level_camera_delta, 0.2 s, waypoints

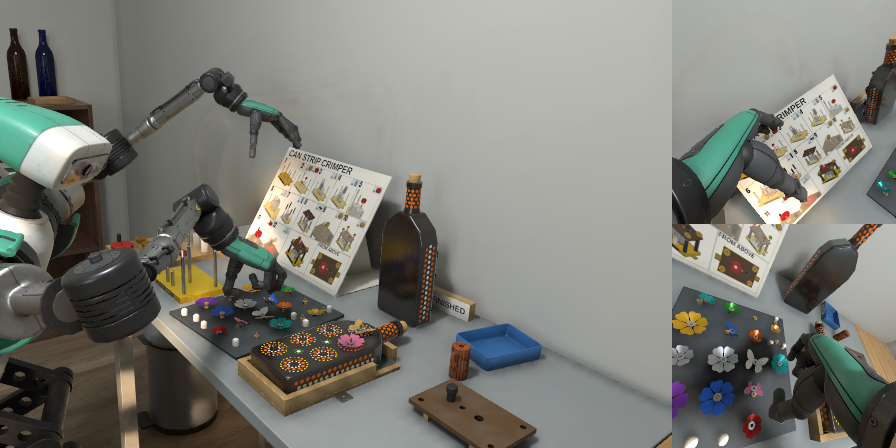R -137 480 1040, 1 100 0, 96 -1 28, 30, tips 16 16 107, 16 78 108, 6 43 74, -10 41 66, -21 39 60. L -139 260 1438, 28 93 -23, -92 19 -34, 96, tips 15 12 123, 21 -106 124, 4 -106 125, -13 -107 122, -28 -104 102. Base. Camera 555, 1 30 95, 100 -4 0

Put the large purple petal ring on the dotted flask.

R459506531500485500499t499500500i500500499m500500499r500500500l500500499 L500500500 B500500500
